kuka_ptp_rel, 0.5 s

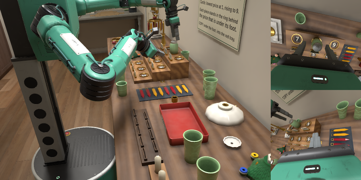R joints 52 58 -66 133 27 -53 77, 560 -158 948, 74 42 -52, 25 -90 -36, 0. L joints 91 24 -90 80 -97 84 -124, 707 93 961, 18 -1 -98, -1 -100 1, 70. Torso joints 599. Base. Camera 304 -1229 1313, 9 89 -46, 99 -14 -6

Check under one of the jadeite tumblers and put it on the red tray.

R: PTP_REL {A1 -0.05, A2 0.08, A3 0.05, A4 0.10, A5 -0.04, A6 0.01, A7 0.03}
L: PTP_REL {A1 -4.10, A2 -0.50, A3 -0.60, A4 -15.49, A5 -0.72, A6 -5.26, A7 -14.56}
